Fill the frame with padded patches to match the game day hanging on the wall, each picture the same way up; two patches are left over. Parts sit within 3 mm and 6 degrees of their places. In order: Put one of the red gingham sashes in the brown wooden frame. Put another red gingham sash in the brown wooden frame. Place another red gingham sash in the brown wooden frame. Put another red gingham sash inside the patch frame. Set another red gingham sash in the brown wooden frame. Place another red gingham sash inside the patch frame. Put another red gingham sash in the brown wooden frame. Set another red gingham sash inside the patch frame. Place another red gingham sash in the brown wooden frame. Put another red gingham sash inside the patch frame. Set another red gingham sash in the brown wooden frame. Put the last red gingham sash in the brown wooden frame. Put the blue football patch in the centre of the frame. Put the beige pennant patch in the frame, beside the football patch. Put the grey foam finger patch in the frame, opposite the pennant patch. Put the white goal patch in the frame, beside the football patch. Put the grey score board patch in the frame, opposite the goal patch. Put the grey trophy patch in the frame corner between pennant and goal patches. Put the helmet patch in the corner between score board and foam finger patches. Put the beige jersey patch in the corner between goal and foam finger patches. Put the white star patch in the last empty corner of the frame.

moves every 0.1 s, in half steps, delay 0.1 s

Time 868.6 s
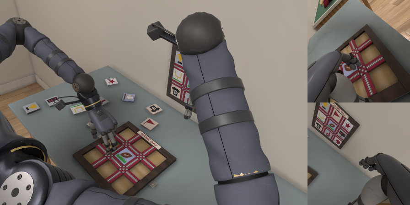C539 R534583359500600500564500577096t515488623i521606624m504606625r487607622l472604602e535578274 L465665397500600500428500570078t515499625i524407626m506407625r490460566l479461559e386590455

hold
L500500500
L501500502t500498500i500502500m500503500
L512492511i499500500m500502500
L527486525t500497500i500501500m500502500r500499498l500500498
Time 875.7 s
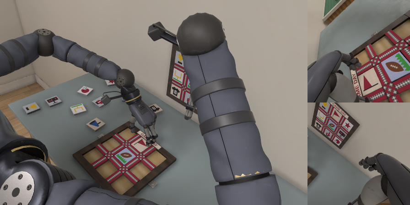C539 R534584359500600500564500577096t515488623i521606624m504606625r487607622l472604602e535578273 L498663407500600500424500565072t515497625i524410626m506409626r490460566l479461559e408595448

L428494588500434500500e414432525
L422498596500428502500e411436518
L419498600500426502500e413452512
L419500598500426500500e409480511
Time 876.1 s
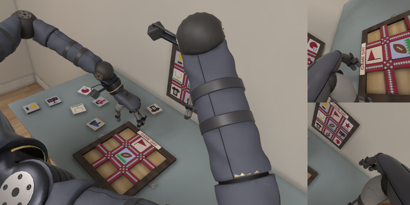C539 R534583359500600500563500577096t515488623i521606624m504606625r487607622l472604602e535578274 L484662425500600500403500525072t515497625i524410626m506409626r490460566l479461560e391581453

L421500600500424500500e407506511
L421502600500424500500e414516506
L420504602500424502500
L423506599500426502500
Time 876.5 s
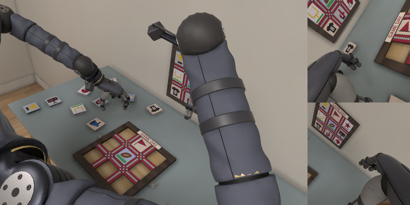C539 R534583359500600500564500577096t515488623i521606624m504606625r487607622l472604602e535578273 L467661446501600500404501471072t515497625i524410626m506409626r490460566l479461560e372580455

L432510589500434500500
L442514572502446500500e464516498
L459520550501462502500e488510499
L479520530500478502500
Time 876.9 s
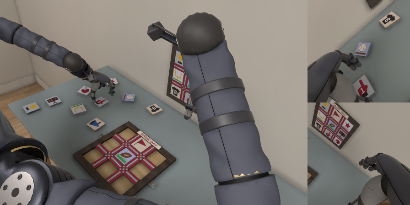C539 R534583359500600500564500577096t515488623i521606624m504606625r487607622l472604602e535578274 L453664465501600500429500430072t515497625i524410626m506409626r490460566l479461560e360585455

L493514513
L497504503
hold
hold
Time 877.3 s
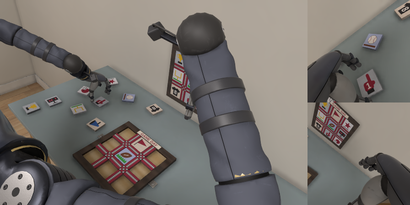C539 R534584359500600500564500577096t515488623i521606624m504606625r487607622l472604602e535578273 L450666469500600500436500423072t515497625i524410626m506409626r490460566l479461560e359586455

L501518496502498500500t500497500i500504500m500504500
L501534494t500496500m500505500
L501536496t500496500i500504500
L500526500t500496500i500505500m500505500
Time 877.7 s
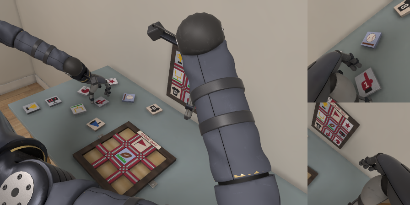C539 R534583359500600500564500577096t515488623i521606624m504606625r487607622l472604602e535578273 L450670468500600500437500423067t515495625i524413626m506412626r490460566l479461560e360588455

L500514500t500496500m500505500
L500506500t500496500i500505500m500505500
Lt500496500i500505500m500505500
Lt500496500i500505500m500506500
